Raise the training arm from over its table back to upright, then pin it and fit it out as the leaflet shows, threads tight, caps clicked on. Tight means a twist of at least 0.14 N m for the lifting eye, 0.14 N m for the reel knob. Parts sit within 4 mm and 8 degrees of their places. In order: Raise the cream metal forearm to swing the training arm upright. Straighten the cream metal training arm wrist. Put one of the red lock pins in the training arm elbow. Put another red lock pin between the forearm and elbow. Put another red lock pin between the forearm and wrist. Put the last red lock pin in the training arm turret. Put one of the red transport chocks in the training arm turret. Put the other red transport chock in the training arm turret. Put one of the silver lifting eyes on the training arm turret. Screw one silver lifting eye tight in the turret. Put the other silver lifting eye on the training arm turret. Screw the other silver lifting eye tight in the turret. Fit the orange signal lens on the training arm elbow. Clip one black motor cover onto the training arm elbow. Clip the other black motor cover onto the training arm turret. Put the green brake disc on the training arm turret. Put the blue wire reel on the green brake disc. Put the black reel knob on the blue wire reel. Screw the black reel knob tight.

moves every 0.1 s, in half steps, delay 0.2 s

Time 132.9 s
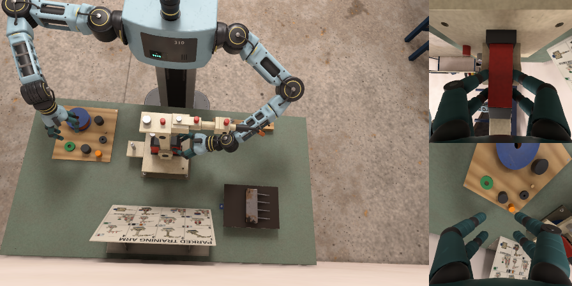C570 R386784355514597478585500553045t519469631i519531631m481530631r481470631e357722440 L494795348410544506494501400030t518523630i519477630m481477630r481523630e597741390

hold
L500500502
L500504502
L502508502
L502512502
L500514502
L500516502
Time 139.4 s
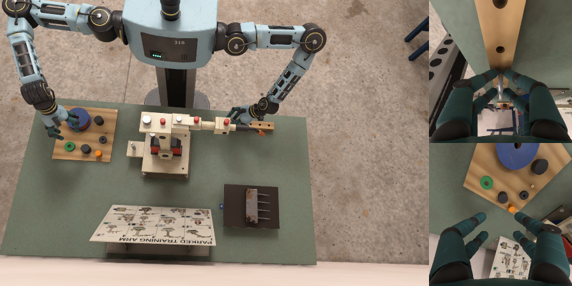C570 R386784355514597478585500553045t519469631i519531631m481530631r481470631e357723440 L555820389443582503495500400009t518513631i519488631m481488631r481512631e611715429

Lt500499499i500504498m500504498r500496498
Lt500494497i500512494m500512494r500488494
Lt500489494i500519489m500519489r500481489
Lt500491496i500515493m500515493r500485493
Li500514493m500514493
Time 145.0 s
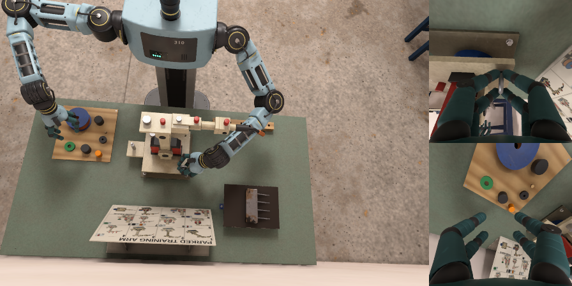C570 R386784355514597478585500553045t519469631i519531631m481530631r481470631e357722441 L500808329442581503499502400003t519511630i519492631m481492631r481509631e582759385

L502484502500502500500t500509500i500490500m500490500r500510500
L502474502494506500500t500516500i500483500m500483500r500518500
L504466502488514499500t500513500i500485500m500484500r500516500
L506466500478524497500i500490500
L508472500468536494500m500495500
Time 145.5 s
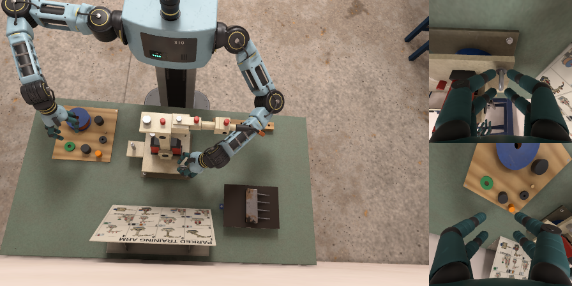C570 R386784355514597478585500553045t519469631i519531631m481530631r481470631e357722441 L500807329442581503498502400022t519521631i519482631m481483631r481518631e583759384

L510482500456548492500
L510490500447558488500
L512494499445562487500
L512496499445564487500
L512498499447564484500
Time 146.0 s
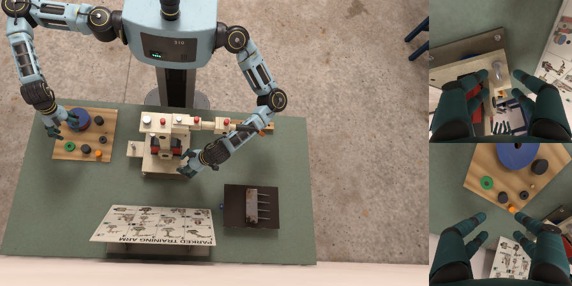C570 R386784355514597478585500553045t519469631i519531631m481530631r481470631e357722441 L501802328446584498472479406039t519528631i519472631m481472631r481528631e585756384

L510498502449564484500
L512498501449566480500
L512498499447568478500
L512498499449568478500
L512498499453566478500
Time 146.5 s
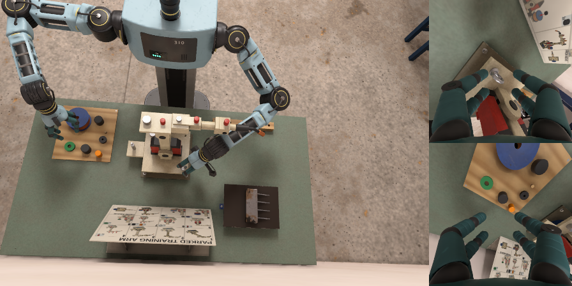C570 R386784355514597478585500553045t519469631i519531631m481530631r481470631e357722441 L503802328452587489433456441039t519528631i519472631m481472631r481528631e587754385

L512500499455564478500
L510502500459560478500
L508510500467550480500
L506518502475536485500
L506526502486522491500
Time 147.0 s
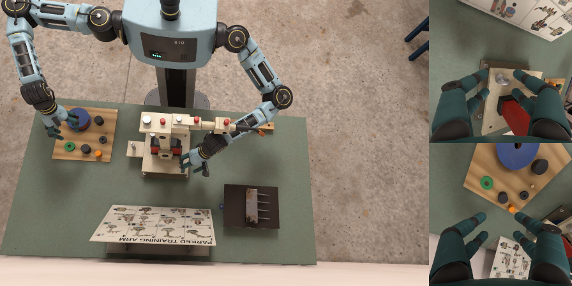C570 R386784355514597478585500553045t519469631i519531631m481530631r481470631e357722441 L506802327459589480410457493039t519528631i519472631m481472631r481528631e589752385

L504528502
L504526502
L502520502
L506512500
L510506498
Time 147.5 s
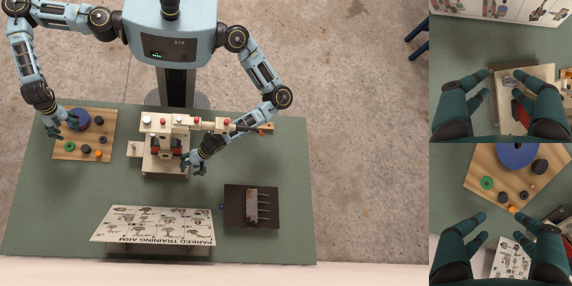C570 R386784355514597478585500553045t519469631i519531631m481530631r481470631e357722441 L507806327461589477408463513039t519528631i519472631m481472631r481528631e589752386

L512504493
L512504489
L509506486
L507506484
L505504480
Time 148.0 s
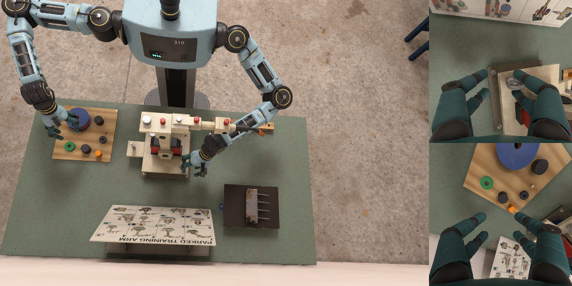C570 R386784355514597478585500553045t519469631i519531631m481530631r481470631e357722441 L508808326461589477408463513039t519528631i519472631m481472631r481528631e589753386

L503502474r500499501
L497500472r500499501
L493500472
L487500479
L485498485r500505501
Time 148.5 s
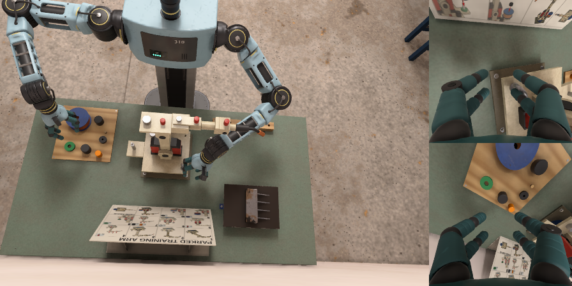C570 R386784356514597478585500553045t519469631i519531631m481530631r481470631e357722440 L509809322461589477408463514039t519528631i519472631m481472631r481526630e587753385

L484498493r500506501
L482500497r500507501
L482500503r500508501
L484500509
L487500515r500508501
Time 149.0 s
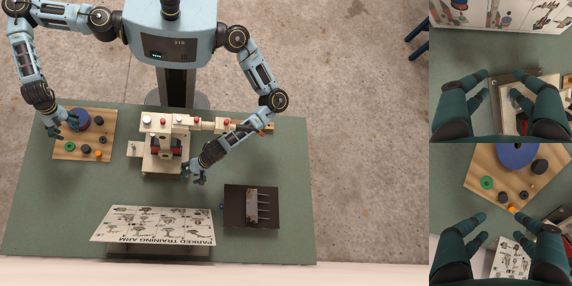C570 R386784355514597478585500553045t519469631i519531631m481530631r481470631e357722441 L507809319461589477408463513039t519528631i519472631m481472631r481524630e584754382

L489500519r500507501
L491500522r500506501
L495500524
L499500528
L503498528r500500501
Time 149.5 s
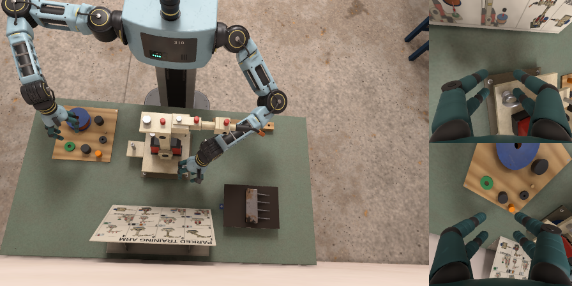C570 R386784355514597478585500553045t519469631i519531631m481530631r481470631e357722441 L504809321461589477408463513039t519528631i519472631m481472631r481532632e584754383

L509496526r500498500
L511494521r500496499
L515492517r500494499
L517492513r500493499
L516492509r500493499
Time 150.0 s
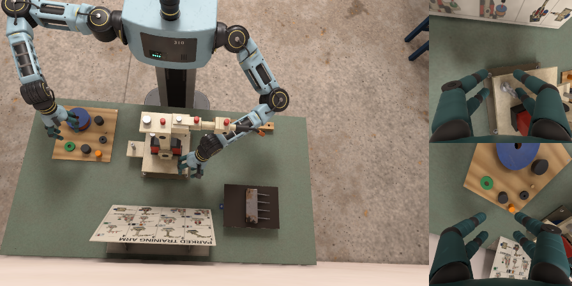C570 R386784355514596478585500553045t519469631i519531631m481530631r481470631e357722441 L504809325461589477408463513039t519528631i519472631m481472631r481534632e586754384

L518494503r500492498
L518498497r500491498
L516502493r500491498
Lr500491498
L510502496
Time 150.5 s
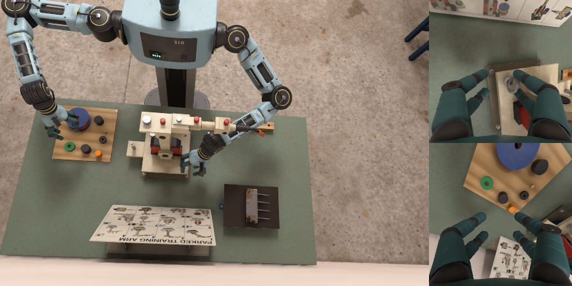C570 R386784355514596478585500553045t519469631i519531631m481530631r481470631e357722441 L507808326461589477408464513039t519528631i519472631m481472631r481531632e589753386

Lr500491498
Lr500492499
hold
Lr500494499
hold
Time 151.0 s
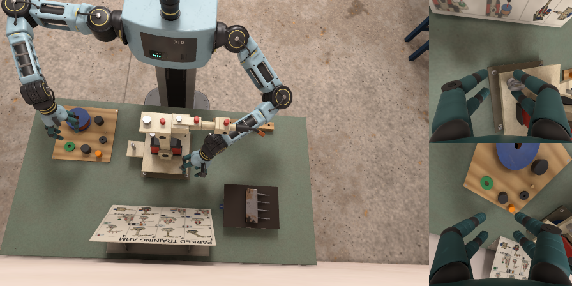C570 R386784355514596478585500553045t519469631i519531631m481530631r481470631e357722441 L508809326461589477408463513039t519528631i519472631m481472631r481527631e589753386

hold
L504502494
L505504488r500496499
L505504480r500497500
L503502476
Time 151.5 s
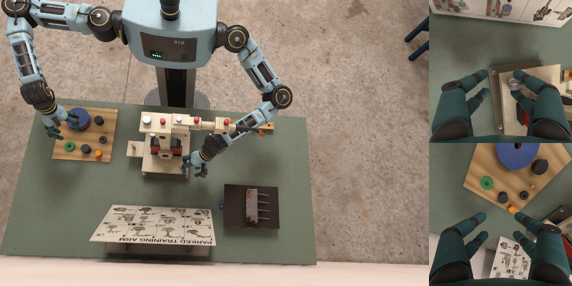C570 R386784355514596478585500553045t519469631i519531631m481530631r481470631e357722441 L508809326461589477408463513039t519528631i519472631m481472631r481526631e589753386

L499500476r500498500
L495498474r500500501
L491500476
L489498480r500504501
L485498489r500506501
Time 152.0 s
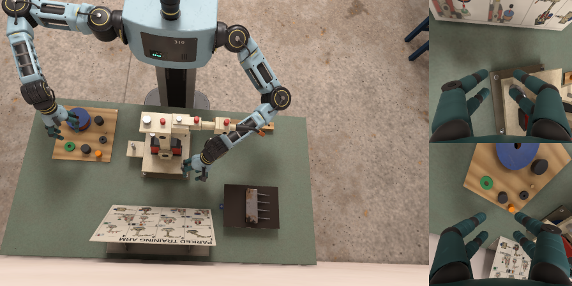C570 R386784355514597478585500553045t519469631i519531631m481530631r481470631e357722440 L509809322461589477408463513039t519528631i519472631m481472631r481522630e587753385

L484500495r500508501
L484500499r500509501
L484500505r500509501
L484500511r500509501
L487500517r500509501
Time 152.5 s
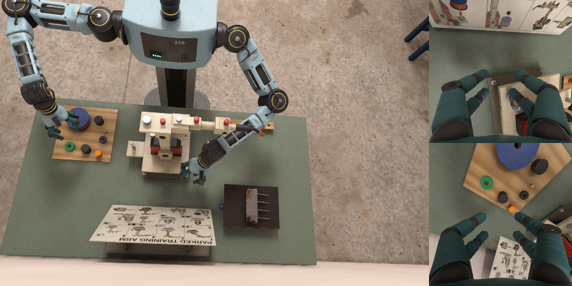C570 R386784355514597478585500553045t519469631i519531631m481530631r481470631e357722441 L506809319461589477408463513039t519528631i519472631m481472631r481523630e584754382

L489498521
L493498524
L497500526
L501500528r500502500
L505498526r500499500
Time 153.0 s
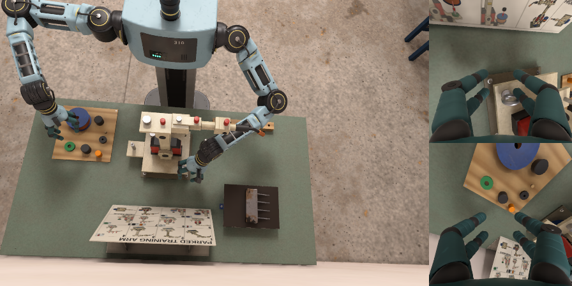C570 R386784355514597478585500553045t519469631i519531631m481530631r481470631e357722441 L504809321461589477408463513039t519528631i519472631m481472631r481532631e584754383

L509496524
L513494519r500496500
L515492517r500494499
L517492511r500493499
L516492507r500492499
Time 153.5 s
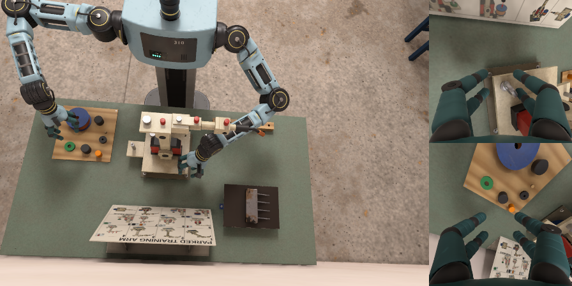C570 R386784355514596478585500553045t519469631i519531631m481530631r481470631e357722441 L504809325461589477408463513039t519528631i519472631m481472631r481535632e586754385

L518496501r500491499
L518500495r500491499
L516504489r500490498
L513506483
L511506479r500490498
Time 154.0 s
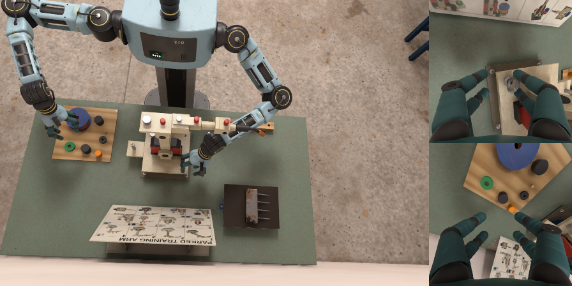C570 R386784355514596478585500553045t519469631i519531631m481530631r481470631e357722441 L507808327461589477408464513039t519528631i519472631m481472631r481532632e589753386

L507506478
L503502474
L499500474
L495500476r500498500
L491500478r500501501
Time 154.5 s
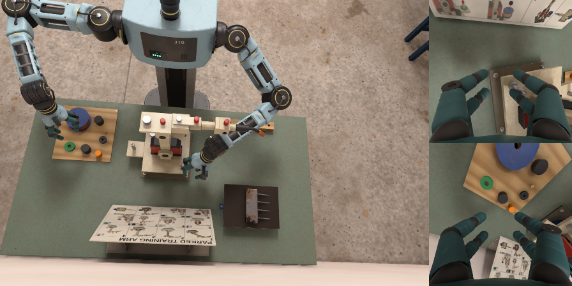C570 R386784355514597478585500553045t519469631i519531631m481530631r481470631e357722440 L509809323461589477408463513039t519528631i519472631m481472631r481523630e587753385

L487498487r500504501
L486498491r500507502
L484498497r500509502
L484500501r500510502
L484500507r500510502
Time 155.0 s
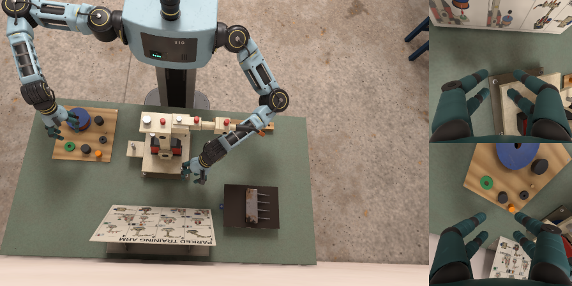C570 R386784355514597478585500553045t519469631i519531631m481530631r481470631e357722441 L507809319461589477408463513039t519528631i519472631m481472631r481520629e585754383

L487500513r500510502
L489500519r500509501
L491498522r500508501
L495500524
L499500526
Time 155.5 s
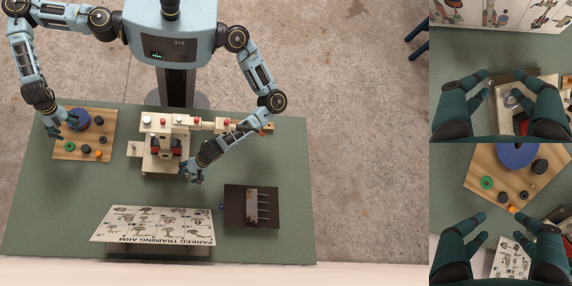C570 R386784355514597478585500553045t519469631i519531631m481530631r481470631e357722441 L504809320461589477408463513039t519528631i519472631m481472631r481528631e584754382

L503498526r500501500
L507498526
L511494523r500497499
L515494519r500495499
L517492513r500494499
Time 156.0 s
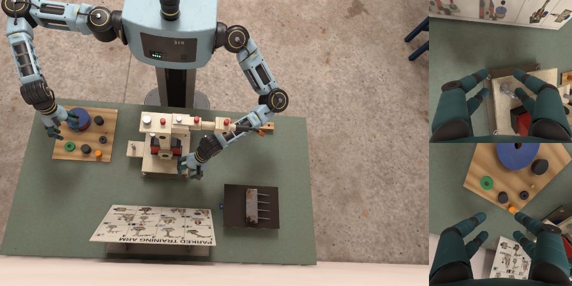C570 R386784355514597478585500553045t519469631i519531631m481530631r481470631e357722441 L504809324461589477408463513039t519528631i519472631m481472631r481535632e585754384

L516492509r500492499
L518496505r500491498
L520500501r500491498
L520504497r500490498
L518506493r500490498
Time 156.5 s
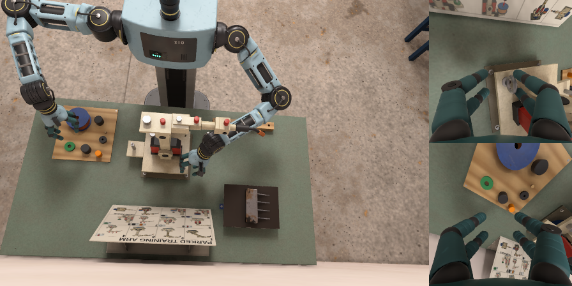C570 R386784355514596478585500553045t519469631i519531631m481530631r481470631e357722441 L506808327461589477408463513039t519528631i519472631m481472631r481534632e588753386

L518506489
L515506485r500490499
L515506481
L517504477r500488499
L517504473r500486498
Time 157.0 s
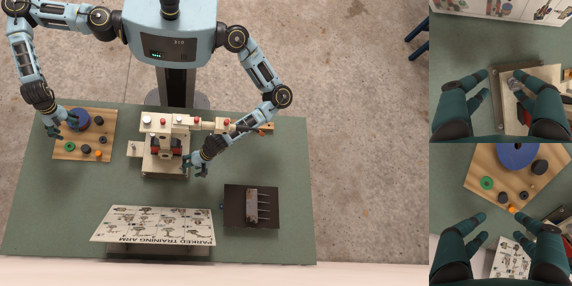C570 R386784356514596478585500553045t519469631i519531631m481530631r481470631e357722441 L509809326461589477408463513039t519528631i519472631m481472631r481532631e589753387

L517504473r500484498
L515504473r500481497
Lr500479497
Lr500477496
Lr500476496
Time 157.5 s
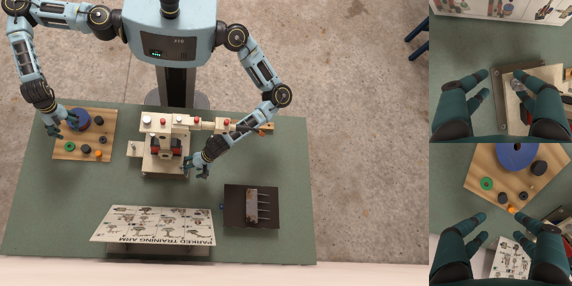C570 R386784356514596478585500553045t519469631i519531631m481530631r481470631e357722440 L510809325461589478408463515039t519528631i519472631m481472631r481536632e589753386

Lr500474495
Lr500473494
Lr500471494
Lr500470493
Lr500469492
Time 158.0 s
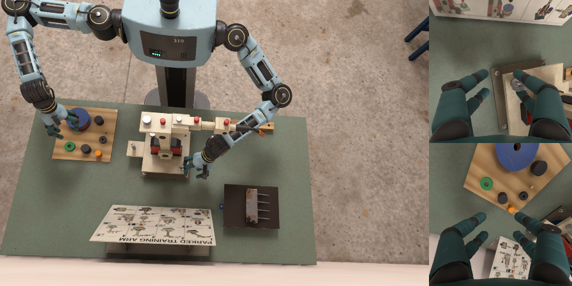C570 R386784356514596478585500553045t519469631i519531631m481530631r481470631e357722440 L510809325460589478408463516039t519528631i519472631m481472631r481536632e589753386

Lr500468492
Lr500468491
Lr500467491
L511502481r500467490
L509502486r500466490
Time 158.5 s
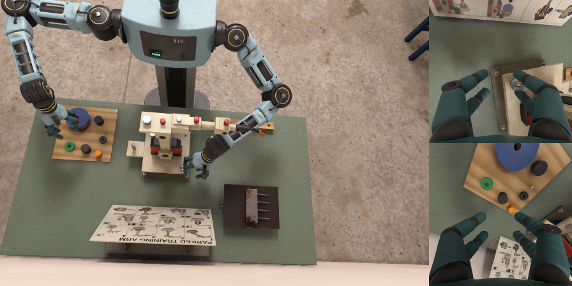C570 R386784356514596478585500553045t519469631i519531631m481530631r481470631e357722440 L510810325460589478408463516039t519528631i519472631m481472631r481534631e589753386

L508498496r500466489
L506494506r500466489
L505484518502492500500
L503472524506486504500
L500466542514476509500t500496500i500505500m500504500r500507504e521482511
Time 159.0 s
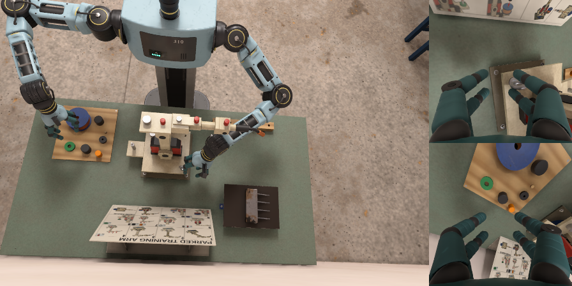C570 R386784356514596478585500553045t519469631i519531631m481530631r481470631e357722440 L510809325461589477408464514039t519528631i519472631m481472631r481513627e589753387

L505464554525462515500r500519508
L513472561535446520500t500496500i500505500m500504500r500520508
L519482567545434524500t500500501i500502500m500501500r500511504
L523488571551428526500t500496499i500508498m500508498r500497499
L528490575555424525500t500498500i500504499m500503500r500499500
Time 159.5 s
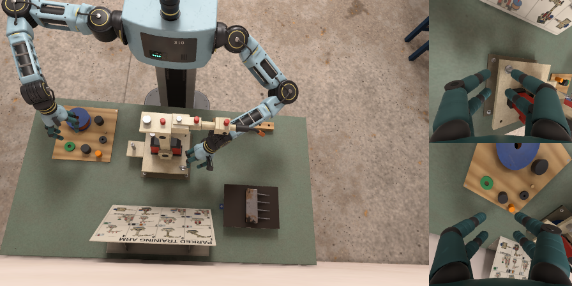C570 R386784355514596478585500553045t519469631i519531631m481530631r481470631e357722441 L511803334459589480411456487031t519524631i519477631m481476631r481518630e594750390

L530492575557424523500t500493498i500511497m500510497r500492497
L529492573557426521500t500500501i500497501m500498501r500506501
L529492569557428519500
L533492569559428519500r500507502
L538492574561430517500
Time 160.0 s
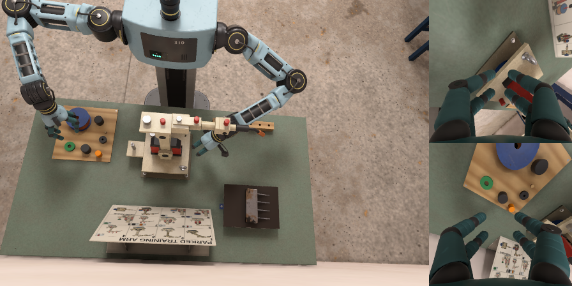C570 R386784355514596478585500553045t519469631i519531631m481530631r481470631e357723441 L516801349452587490441459431021t519520630i519483630m481482630r481517629e602746400

L544492584561432515500
L553492598555440511500
L563494611545452510500
L570502621532466506500
L574514623520480505500
